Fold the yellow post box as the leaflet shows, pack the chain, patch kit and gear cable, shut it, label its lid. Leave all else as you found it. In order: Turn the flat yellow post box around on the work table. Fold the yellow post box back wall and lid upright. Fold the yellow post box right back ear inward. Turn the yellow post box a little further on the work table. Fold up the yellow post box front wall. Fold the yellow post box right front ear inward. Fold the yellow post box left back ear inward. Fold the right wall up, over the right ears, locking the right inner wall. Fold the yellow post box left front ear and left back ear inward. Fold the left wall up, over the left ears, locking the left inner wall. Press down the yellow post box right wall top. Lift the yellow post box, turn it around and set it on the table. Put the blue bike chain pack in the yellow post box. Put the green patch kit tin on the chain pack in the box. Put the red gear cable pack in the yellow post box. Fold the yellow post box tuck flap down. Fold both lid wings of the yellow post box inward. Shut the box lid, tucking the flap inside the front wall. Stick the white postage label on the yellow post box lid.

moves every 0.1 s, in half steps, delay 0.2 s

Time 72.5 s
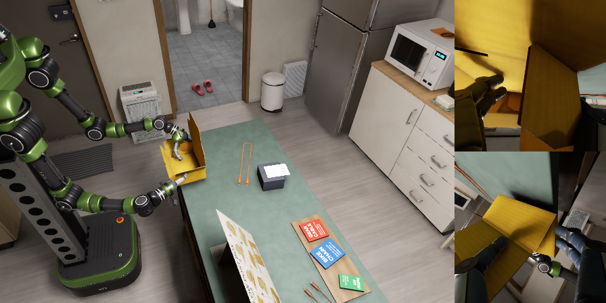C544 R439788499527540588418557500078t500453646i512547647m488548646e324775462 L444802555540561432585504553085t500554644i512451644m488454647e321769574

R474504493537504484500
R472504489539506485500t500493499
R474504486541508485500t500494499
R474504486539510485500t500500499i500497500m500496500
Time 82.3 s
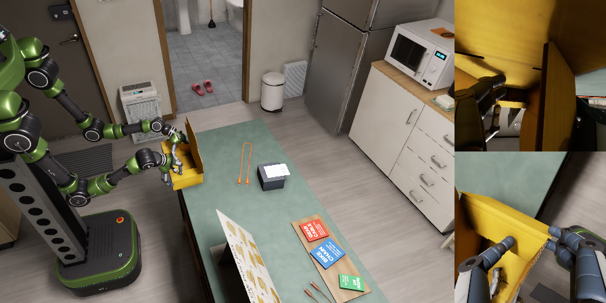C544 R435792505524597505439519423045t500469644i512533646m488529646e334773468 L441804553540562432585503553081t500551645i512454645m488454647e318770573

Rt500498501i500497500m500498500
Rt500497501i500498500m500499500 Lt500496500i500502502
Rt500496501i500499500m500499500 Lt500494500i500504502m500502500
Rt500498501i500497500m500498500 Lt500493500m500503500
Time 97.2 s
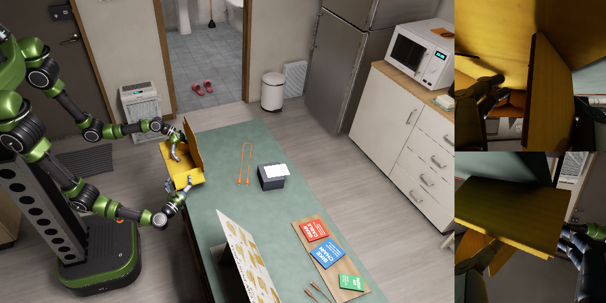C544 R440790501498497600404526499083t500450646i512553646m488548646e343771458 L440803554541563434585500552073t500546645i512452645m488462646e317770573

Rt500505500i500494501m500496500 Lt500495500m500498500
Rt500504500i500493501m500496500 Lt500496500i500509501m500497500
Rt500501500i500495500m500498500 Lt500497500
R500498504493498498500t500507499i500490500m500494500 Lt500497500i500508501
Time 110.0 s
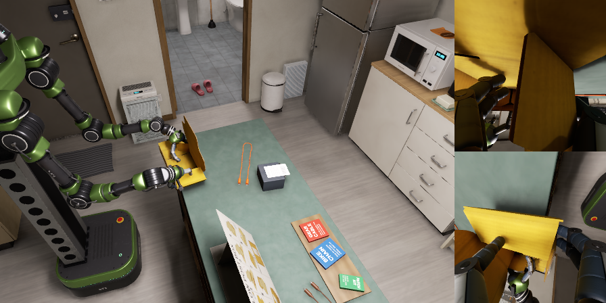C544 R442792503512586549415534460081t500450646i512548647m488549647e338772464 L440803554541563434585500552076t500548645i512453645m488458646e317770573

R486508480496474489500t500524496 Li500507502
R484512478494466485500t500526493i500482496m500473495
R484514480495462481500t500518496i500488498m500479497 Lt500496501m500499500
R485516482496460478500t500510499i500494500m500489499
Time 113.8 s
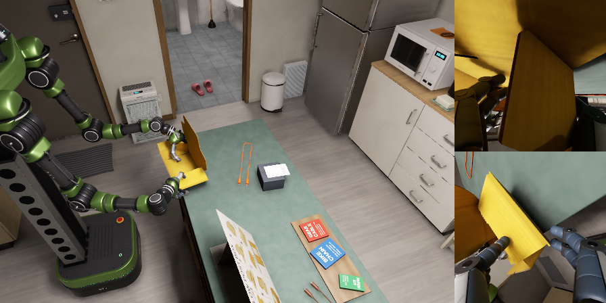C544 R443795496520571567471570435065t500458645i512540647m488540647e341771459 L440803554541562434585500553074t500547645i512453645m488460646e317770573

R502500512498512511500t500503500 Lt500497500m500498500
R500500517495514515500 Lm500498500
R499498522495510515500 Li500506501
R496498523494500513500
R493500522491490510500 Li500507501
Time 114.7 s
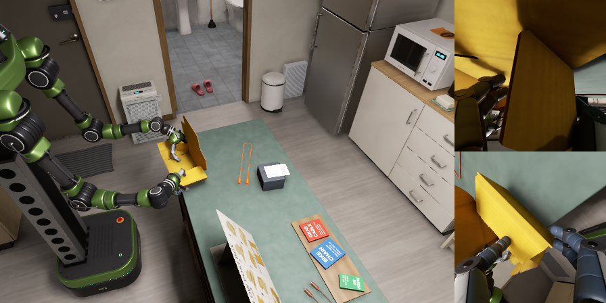C544 R441794500513577563464563431064t500460645i512540647m488542647e343771461 L440803554541562434585500553075t500548645i512453645m488458646e317770573

R484500519489478500500t500501500 Lt500496500
R488500519489490498500m500500501
R492496520484506497500t500501500m500501500 Lt500497500
R499494520478522499500 Li500507501
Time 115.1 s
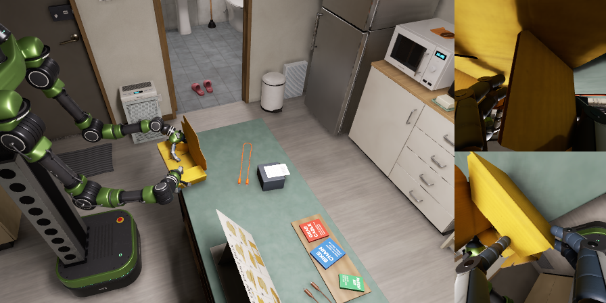C544 R439794503503581559475558422064t500459646i512541647m488539647e347770461 L440803554541563434585500553075t500547645i512453645m488458646e316770573

R503492520470532498500 Lm500499500
R502492518465536498500i500496499
R503490514470530494500i500499499 Li500506502
R501492508482520496500t500505499i500494499m500496499
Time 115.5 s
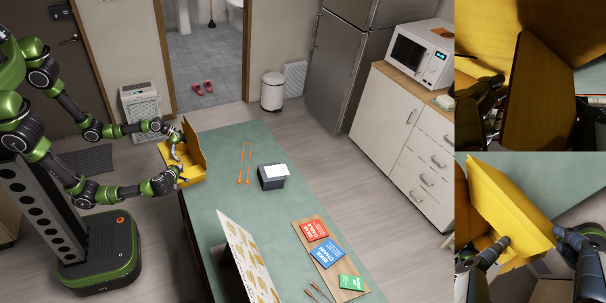C544 R439793506510588547466547419067t500459646i512545647m488541647e342771464 L440803554541563434585500553075t500548645i512453645m488458646e317770573

R501496504t500507499m500494500 Li500507502
Rt500507499i500491500
Rt500507499m500494500 Lt500496500m500501500
Rt500508499i500490499m500493499
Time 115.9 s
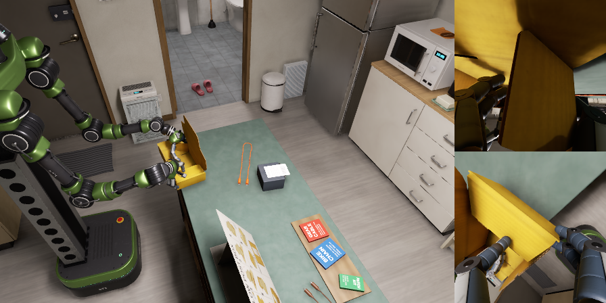C544 R439793506517592536459540418066t500461645i512547647m488540646e340772465 L440803554541563434585500553075t500548645i512453645m488458646e317770573

Rt500508499i500490499
Rt500506500i500491500m500495500
Rt500503500i500494500m500498500
R501500502496502500500t500500501i500495500m500499500 Lt500497500m500499500
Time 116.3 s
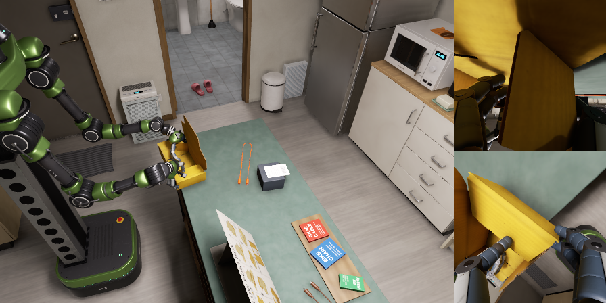C544 R439792506517592536459540418062t500463645i512546647m488538646e340772465 L440803554541563434585500553075t500547645i512453645m488458646e317770573

R501502504487506499500i500496500m500499500
R500504506478510498500t500499500m500501500
R502508510469512497500t500499500i500497500
R502512510464514496500
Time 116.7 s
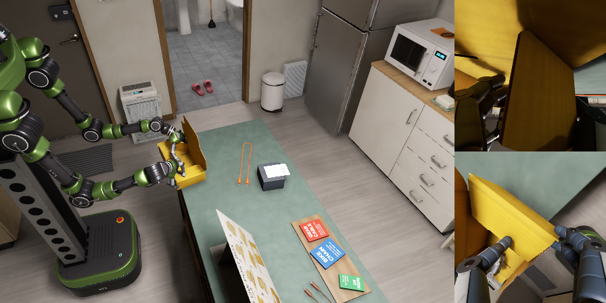C544 R439792506519593531458536417064t500462645i512546647m488539647e340772466 L440803554541563434585500552076t500548645i512453645m488458646e317770573

R503514509464514496500 L493530498t500495500m500501500
R503518508468512499500t500503501i500493500m500498500
R504520505477510502500t500506501i500489500m500495500
Rt500508500i500487499m500494499 Lt500495501
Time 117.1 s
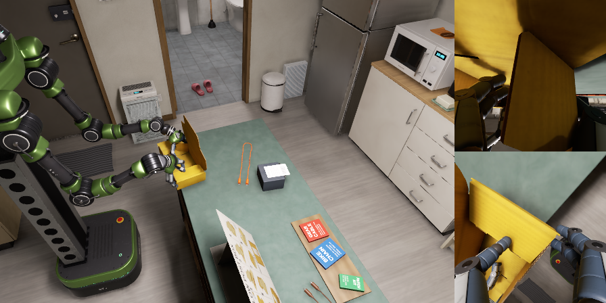C544 R439791507525596511453522415066t500461644i512550647m488539647e339772468 L440803554541562434585500552076t500549645i512454645m488458646e317770573

Rt500509500i500486499m500495499
Rt500508500
Rt500507501i500487500m500497500 Lt500494500i500507501
R504524500491502505500t500506501 Lt500492500i500509501m500502500
R503524497496496506500
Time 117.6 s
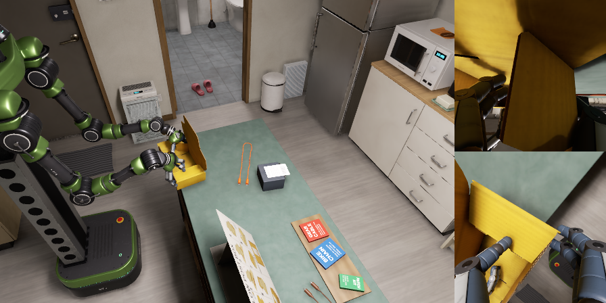C544 R439791507526596510452522415065t500462644i512551647m488537646e339772468 L440803554541562434585500552076t500549645i512454646m488458646e317770573

R501524491501486508500m500497500 Li500508501
R497524486506476511500t500506501 Lt500494500i500507501
R494522483510468511500t500506500i500490499m500499500 Lt500495500m500499500
R491520482515464512500t500506500i500495499 Li500507501
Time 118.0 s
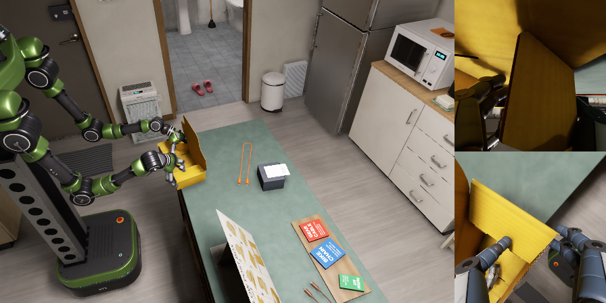C544 R439791506524596515458524412064t500460645i512545647m488536646e340772467 L440803554541562433585500552074t500548645i512453645m488460647e317770573

R489516481517462511500 Lt500496500i500507501m500498500
R492514484519464512500t500501500m500504500
R499512485521468516500t500501501i500500501 Lt500497500i500506501
R505512492524478519500t500502501
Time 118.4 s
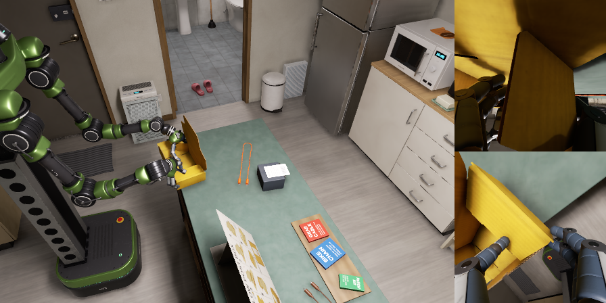C544 R438793504515594530476533409064t500457645i512540646m488536646e343771465 L440803554541563434585500552075t500548645i512453645m488459647e317770573

R505508496516488515500 Lm500499500
Rt500505501
R500504500501498504500
Rt500506500
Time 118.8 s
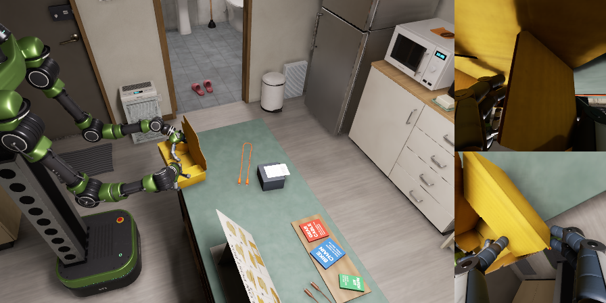C544 R438793503504591542482541411067t500456646i512540647m488540646e349769463 L440803554541563434585500553075t500548645i512453645m488458646e317770573

hold
hold
R500500500500500500500t500506500 L500500500500500500500
hold
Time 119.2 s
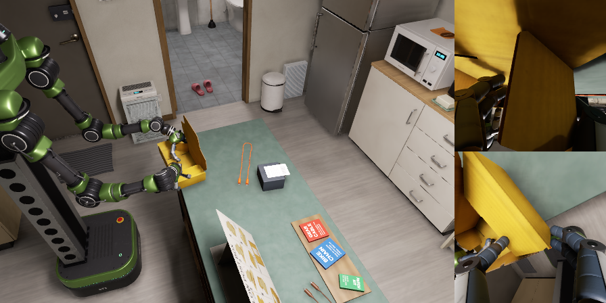C544 R438793503503591542482542411066t500457646i512540647m488540646e349769463 L440803554541563434585500553076t500548645i512453645m488458646e317770573

Rt500506499 Li500506501
hold
hold
Rt500504500
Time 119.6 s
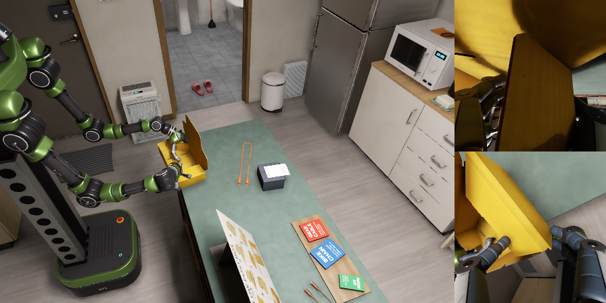C544 R439793504503590543482542411063t500459645i512540647m488540646e349769463 L441803555541562433585501553073t500546645i512456646m488458646e317770573

hold
hold
L496510500504502499500
L493524498508504497500
R500506500502500506500t500503501 L491530499509504497500
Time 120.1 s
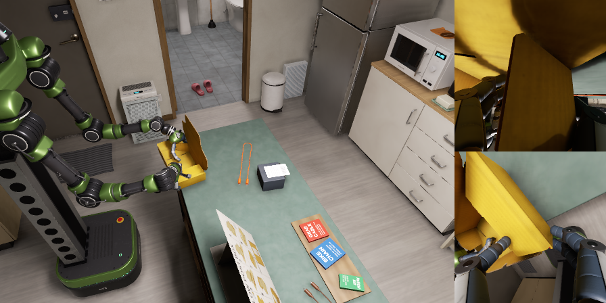C544 R438793504503590543482542411063t500460645i512540647m488540646e349769463 L440803554541562433585500553072t500546645i512457646m488458646e316770573

R504508499509502512500 L491530499
R507510502517500517500
R506508504527498520500t500503500
R503504509528498519500
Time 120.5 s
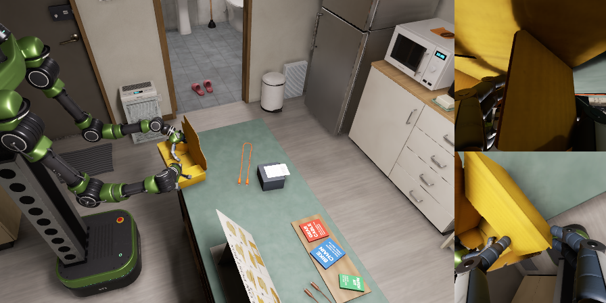C544 R438793504497587549479547414063t500460646i512540647m488540646e351768463 L440803554541562433585499552073t500547645i512458645m488458646e317770573

R499498515525502516500t500501500
R497496516515504512500
Rt500499500
R497498510503502503500t500498500i500498500
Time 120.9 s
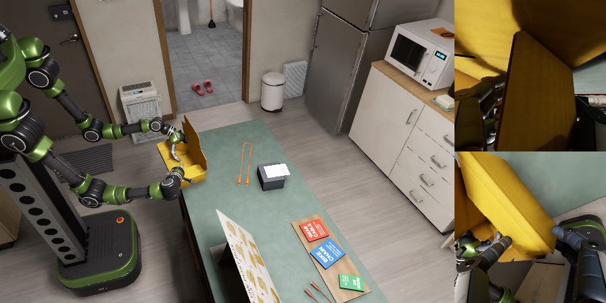C544 R438793505490580559475556421064t500461646i512542647m488544646e354767462 L440803554541562433585500552073t500547645i512457645m488458646e317770573

Rm500495501
Rt500498500i500497500m500494501
Ri500496499m500492500
Rm500491500
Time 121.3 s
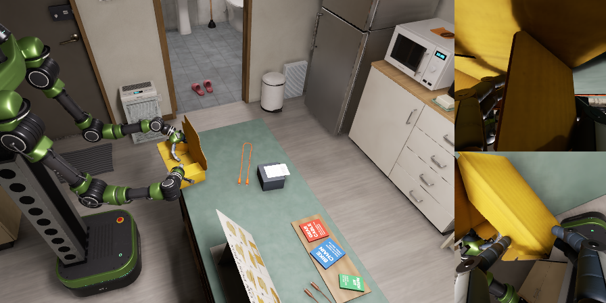C544 R438793506490579560474556421067t500460646i512542647m488545647e354767462 L440803554541562433585500552073t500547645i512457645m488458646e317770573

R498500507500502500500m500490500
R501500508492508501500i500496500m500490500
R502502510484514502500m500489500
R502504512475520503500i500496500
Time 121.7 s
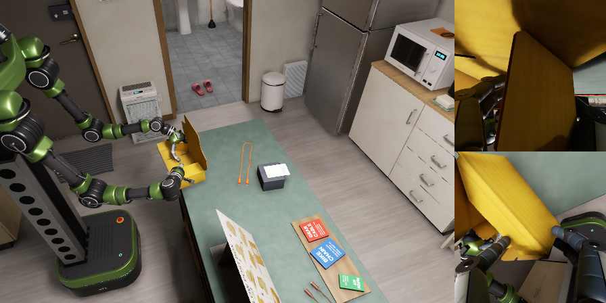C544 R438793506490580559473555421066t500459646i512541646m488544647e353767462 L440803554541562433585500552073t500547645i512457645m488458646e317770573

R502504512471524502500i500496500m500489500
R502504512468524499500i500496500m500491499
R502504512464520496500
R502506512463516492500
